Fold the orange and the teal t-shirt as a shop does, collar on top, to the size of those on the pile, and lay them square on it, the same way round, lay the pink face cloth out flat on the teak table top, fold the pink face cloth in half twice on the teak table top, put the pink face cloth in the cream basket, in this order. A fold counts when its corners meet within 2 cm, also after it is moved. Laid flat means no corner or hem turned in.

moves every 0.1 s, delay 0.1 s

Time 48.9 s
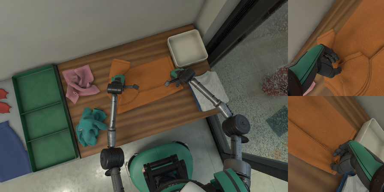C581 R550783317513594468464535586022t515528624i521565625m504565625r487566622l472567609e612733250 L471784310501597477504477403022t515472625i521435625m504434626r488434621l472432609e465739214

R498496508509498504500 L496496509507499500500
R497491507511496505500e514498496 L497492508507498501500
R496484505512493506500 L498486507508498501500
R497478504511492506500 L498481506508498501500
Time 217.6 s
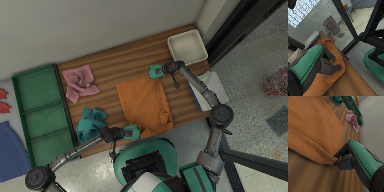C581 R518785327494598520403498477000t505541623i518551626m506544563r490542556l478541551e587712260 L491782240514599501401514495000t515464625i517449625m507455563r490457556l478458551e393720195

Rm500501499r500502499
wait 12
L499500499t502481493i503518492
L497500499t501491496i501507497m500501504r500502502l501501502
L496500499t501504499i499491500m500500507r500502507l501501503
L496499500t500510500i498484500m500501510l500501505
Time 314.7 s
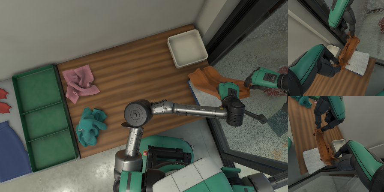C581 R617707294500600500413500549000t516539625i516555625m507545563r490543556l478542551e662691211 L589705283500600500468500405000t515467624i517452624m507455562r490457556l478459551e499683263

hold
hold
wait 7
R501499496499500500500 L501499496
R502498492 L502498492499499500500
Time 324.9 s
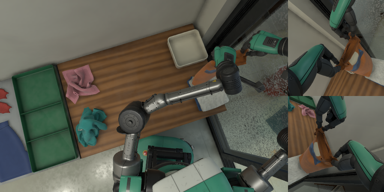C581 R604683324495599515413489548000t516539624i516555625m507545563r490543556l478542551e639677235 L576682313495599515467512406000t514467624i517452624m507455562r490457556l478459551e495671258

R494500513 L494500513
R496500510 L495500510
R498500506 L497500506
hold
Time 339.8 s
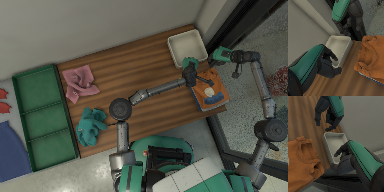C581 R599754339499600504412497548013t515527624i515567626m506543574r490540566l479539560e635706246 L565754328499600505468504405013t515473624i515434625m507456575r490460566l479461559e479705267

R500500500
hold
L500499500
R501501497500502500500t500505500i500495500 L502501497500501498500t500495500i500505500
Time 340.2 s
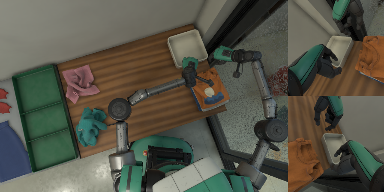C581 R598753339498600504412496548013t515527624i515567626m506543574r490540566l479539560e635706245 L564753328499600505468504405013t515473624i515434625m507456575r490460566l479461559e478705267

R502504492499505499500e513496491 L505504491501503495500
R505508487499508499500i500494500e520495486 L509509486502505492500t500495500i500505500
R506511482498510499500t500504500i500495500 L514511482502506489500t500496500i501505500
R507514479498512500500t500502500i500498500 L517513480502507486500t500497499i501504499m500500499
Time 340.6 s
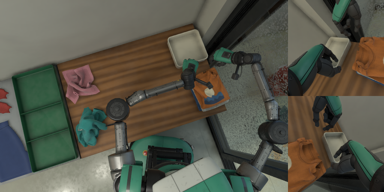C581 R599755336499600504415497553006t515531624i515562626m506543574r490540566l479539560e639705243 L566755325505600506465507407006t515468624i515438626m507456575r490460566l479461559e475707267

R507517476497514500500t501505499i501494498r500500499l500500499 L521517477503508485500t501491497i502510497m500500497r500499498l500500498
R507519473498514499500t500501500i500499500r500500499l501500500 L524519475504509485500t500499500i500502500m499500500r500499500l500500501
R505518469499514499500t501504499i501495499 L529520474505509485500t500494498i500506498m500500499r500500499l500500499
R503520473499512500500t501510497i502490497m500500497r500500498l500500498 L527521478506507486500t501489497i502511496m500500497r500500497l500499498e500526496
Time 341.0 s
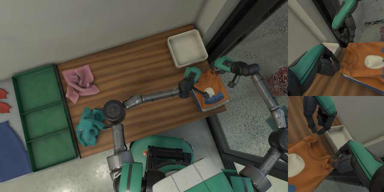C581 R602761327500600500426500568000t515535624i516557625m506543574r490540566l479539559e649704234 L575761317525597509457519412000t516462623i517446624m506456573r490459565l479461559e471715266

R501520483500508501500t500500501i500502500m500500501r500500501l500499500e510499488 L519522485505505489500t499502501i499496501m500500501r500500501l500500501
R500521493500504500500t499497501m500500501r500500501l500500501 L509523492503503493500
R499519498l500500501 L502523498r500500502l500500502
R499515500 L500517500501500499500t500503501r500500501
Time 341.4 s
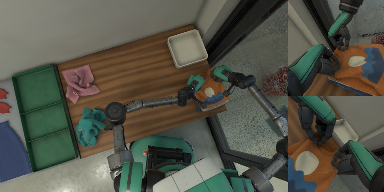C581 R603769319500600500435500576000t515537624i517556625m506543574r490540566l479539559e654704227 L584770310540591512454531417000t515462624i516444625m506456574r490460565l479461559e471725264

L500509500
hold
hold
R500501500 Lt500503501
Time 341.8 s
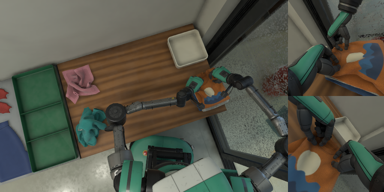C581 R603773319500600500435500576000t515536624i516558625m506543574r490540566l479539560e654705228 L584774310541590513454533417000t515463624i516442625m506456574r490460566l478461560e471728263

hold
hold
Rt501499501 Lt500504501
R501500500i499501501 L499501500
R501499501 L498500501
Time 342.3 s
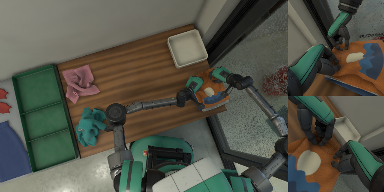C581 R603773319500600500435500576000t515535624i516558625m506543574r490540566l479539560e654705228 L584774310541590513454533417000t515463624i516442625m506456574r490460566l478461560e471728263

R502499503 L496500501t500505501
R502499504 L495500502
R502499504 L494499502
R502499504 L493499503t498504500
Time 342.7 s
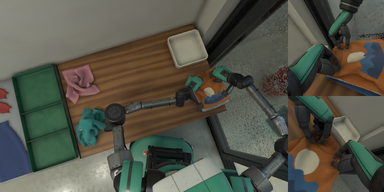C581 R603773320500600500435500576001t516535625i516559626m506543574r490540566l479539560e654705228 L583774311541590513454532417000t517464624i516442625m506456574r490460566l478461560e470728263

R503499505t499499500 L492499503t497504500
R504499506 L491499503
R505499507i500500499 L490499503
R506500508 L489499502t499495499i501506498m500500499r500500499l501500499
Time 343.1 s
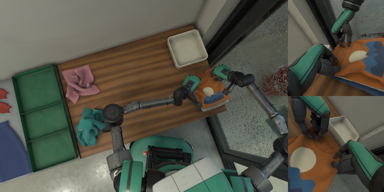C581 R605773322500600500435500576002t516535625i516559626m506543574r490540566l479539560e653706229 L580773312540591513454532417002t516466624i516442625m506456574r490460566l478461560e467727262

R507501509t499501499 L488500503t500487496i502512496m500500497r500500497l501500497
R509501511 L487501503t501482494i503516493
R511501512 L485502504t501488495i502511495m500500497r500500497l501500497e489495498
R512502512 L484502503t500492497i501508497m500500497r500500497l500500498
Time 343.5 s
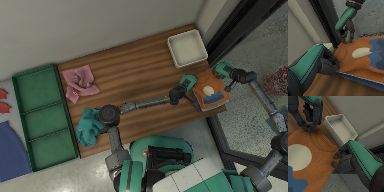C581 R608773326500600500435500576000t515535624i516558625m506543574r490540566l479539560e651707231 L575773313540591513454532417000t516459622i517449623m506456572r490460563l479461557e463726261

R510502511t501507498i501495498m500500499r500500499l500500499 L485501502t500494498i501506498m500500497l500500498
R508501509500500500500t501513496i502488496m500500497r500500497l501500497 L486501501t500495498i501505498m500500497r500500497l500500498
R505500506t502518493i503484493 L486499501499500501500t500497499i500503499m500500497l500499498
R502496504t501513495i502488495m500500497r500500497l501501497 L487496500499500503500t499506502i499493502m500501506r500500504l500500504
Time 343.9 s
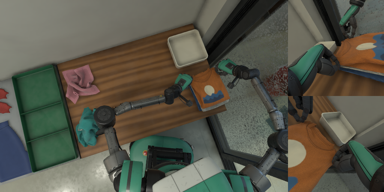C581 R612773330500600500435500576000t516542622i517552623m506544572r490540564l479539558e649709234 L569774314540591513454532417000t516459622i517448623m506456568r491460560l479460554e458725260

R499490503t501511496i501491496m500500497r500500497l501500497 L489492500498500505500
R498484502t501509497i501492497m500500497l500500498 L490489499498501506500
R497481501t501507498i501494498m500500497r500500497l500500498e499489501 L490485499498500506500r500500502l500500502
R497478501t501505499i501496499m500500497l500500498 L491483499498500506500r500500502
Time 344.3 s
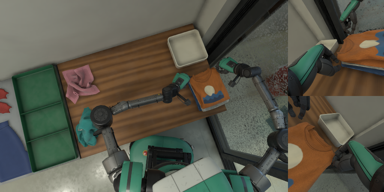C581 R611769331500600500435500576000t515542622i517552623m506544569r490540561l479539555e649708234 L564771314534593511452527417000t515465624i516442625m506457574r491460564l479461559e456720260

R496476500t500493502i499506502m500500502r500500503l500500502 L492482499498500505500
R496478499 L493483499499500505500
R496479499 L494484499499500504500
R496481499m500500502r500500502l500500502 L495485498499500504500
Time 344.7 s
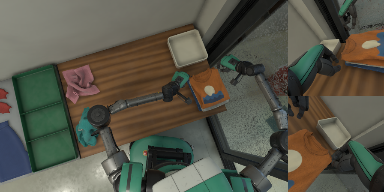C581 R610760331500600500435500576000t515537624i516557625m506544570r490540563l479539556e649704234 L560764314528596509451522416001t515465624i516442625m506457574r491460566l479461559e454714260

R496485499m500500502r500500502 L496489499e499488501
R498492499m500500502r500500502l500500502
Rm500500502l500500502 L499499500
Rm500500502r500500501
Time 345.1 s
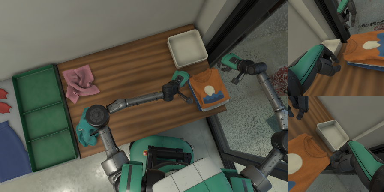C581 R609756331500600500435500576001t515535624i516558625m506544573r490540565l479539558e649702234 L559761313525596508450520416001t515465624i516442625m506457574r491460566l479461559e454710261

hold
hold
B498504508
B493512522
B487523539
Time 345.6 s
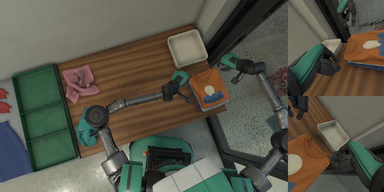C581 R607756332500600500434500575001t515535624i516558625m506544574r490540566l478539559e648702234 L557761313524597509451520415001t515465624i516442625m506457574r491460566l479461559e453710260

B482532554
B478538566
B474541573
B473542575
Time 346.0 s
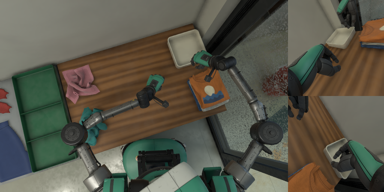C581 R567756334500600500423500564001t515535624i516558625m506544574r490540566l478539559e627702243 L521761308523596512465520409001t515465624i516442625m506457574r491460566l479461559e430710242

B475540572
B478536565
B482529553
R502501501 B487521538
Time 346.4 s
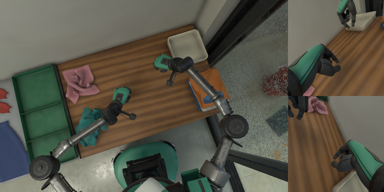C581 R519755327500600500412500548001t515535624i516558625m506544574r490540566l478539559e595702250 L479761292521596517483520404001t515465624i516442625m506457574r491460566l479461559e402710209

L503500501499500501500 B494512521
hold
hold
hold
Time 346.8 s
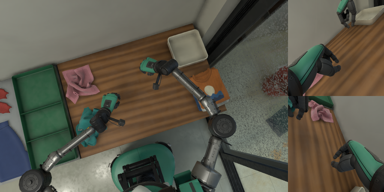C581 R507755323500600500410500544001t515535624i516558625m506544574r490540566l478539559e583702251 L468761287519597517488520403001t515465624i516442625m506457574r491460566l479461559e394709197

hold
L499498498
hold
hold
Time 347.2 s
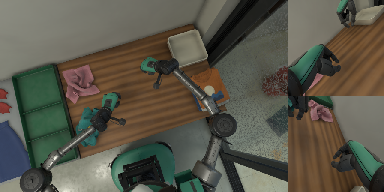C581 R507755324500600500410500544001t515535624i516558625m506544574r490540566l478539559e583702251 L469761287519597517488520403001t515465624i516442625m506457574r491460566l479461559e394709197

hold
hold
hold
R493499495t500496500i499504500 L494495497500501500500t500503500i499496500
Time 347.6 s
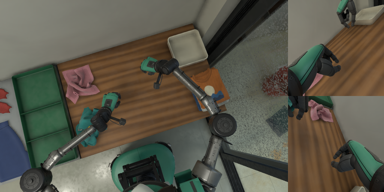C581 R507756324500600500410500544001t515535624i516558625m506544574r490540566l478539559e583702251 L469761287519597517488519403001t515465624i516442625m506457574r491460566l479461559e394709197

R485499490500499500500t500491500i499509500 L488490495500502501500t500509500i499491500
R478499485t500486500i499514500 L482485493500502501500t500510500i499490500
R476499483500499500500t500487500i500514500 L481484492500503501500
R473500482500499500500t500491500i500509500 L477482491499503501500
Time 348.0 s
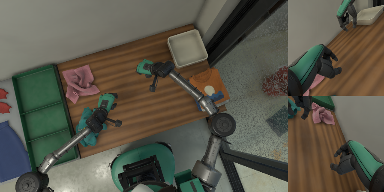C581 R501756320500600500410500543017t515525625i515569625m506544574r490540566l478539559e582701252 L464757285518597517486519403014t515473624i515433625m506457575r491460566l479461559e391708194

R470500480e489494504 L475481490499504501500
R467499478500498500500e487492504 L472480488500504501500
R465498477e486493504 L469479487500505502500
R463499475500498500500e484494504 L466479486499505502500
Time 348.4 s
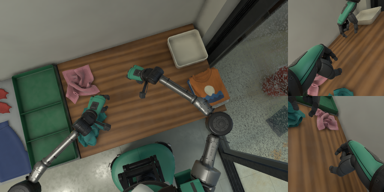C581 R489756312500600500409500541026t515518624i515575625m506544574r490540566l478539559e578699253 L453749281518597515480519404016t515475624i515431625m506457575r491460566l479461559e386704186

R461499474500498500500e480494505 L464479485499505502500
R461500474500498500500e478495505 L462480484500505502500
R459500473500498500500e477495504 L461480483501505502500
R458500472501497501500e474494504 L459481482502506502500
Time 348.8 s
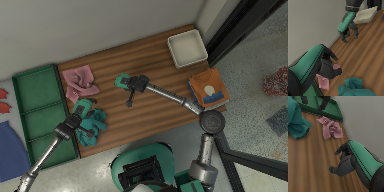C581 R473756301501600500408501538026t515518624i515575625m506544574r490540566l478539559e571697255 L438741275516598514473518405016t515475624i515431625m506457575r491460566l479461559e381701174

R456501471501497501500e471494503 L458482481502506501500
R455505470500497500500e468497502 L456482481503506501500
R453507469500497500500e464499501 L456483480503506502500
R455511470500497500500e463502500 L457485480503506502500
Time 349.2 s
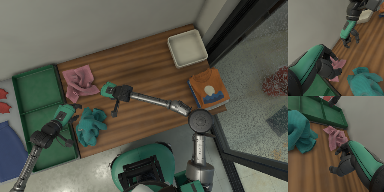C581 R455757290500600500406500535026t515518624i515575625m506544574r490540566l478539559e559695256 L421734267515597516465521409016t515475624i515431625m506457575r491460566l479461559e377702160

R459511473500497501500e465504499 L458485480503506502500
R465513477e469506498 L459487480503505502500
R471514481500498501500e474506497 L461488481502505502500
R479515486500498500500 L463489482502505501500
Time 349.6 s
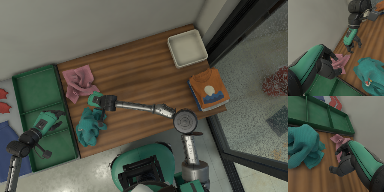C581 R439762279500600500405500531026t515518624i515575625m506544574r490540566l478539559e545696256 L404728259514597519458523412016t515475624i515431625m506457575r491460566l479461559e376703149

R485515490500498500500 L465490483502505501500
R490517493 L467492484502504501500
R493519495 L471494485502504501500
R496519496 L474495487501503501500
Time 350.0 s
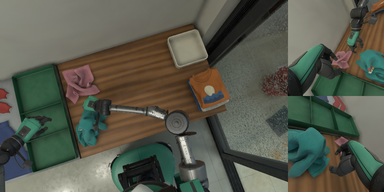C581 R433769275500600500404500529026t515518624i515575625m506544574r490540566l478539559e538700255 L390724252514597521452526416016t515475624i515431625m506457575r491460566l479461559e377704143

R498516498 L479496489501503501500
R499509499 L487497494
hold
L500499500
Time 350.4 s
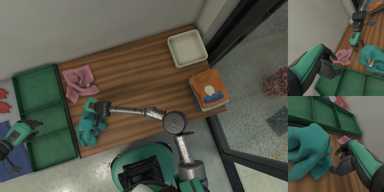C581 R432774275500600500404500529026t515518624i515575625m506544574r490540566l478539559e536703255 L383723249514596522449526418016t515475624i515431625m506457575r491460566l479461559e377704140

hold
hold
R500510500
R499520499
R499527498e494510498
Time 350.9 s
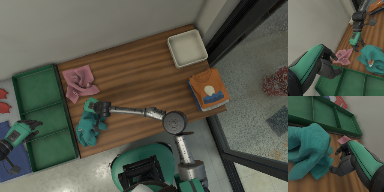C581 R432775275500600500404500529026t515518624i515575625m506544574r490540566l478539559e536704255 L383723249514596522449526418016t515475624i515431625m506457575r491460566l479461559e377704141

R499524499
R500515499
R500506499
hold
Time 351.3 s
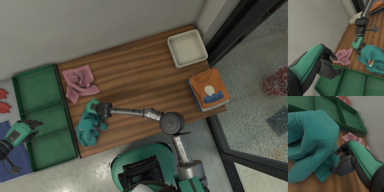C581 R432785274500600499404500529026t515518624i515575625m506544574r490540566l478539559e533708254 L383723249514597522449526418016t515475624i515431625m506457575r491460566l479461559e377704141

hold
Rt500507500i500495500
hold
Ri500495500
Rt500505500i500495500
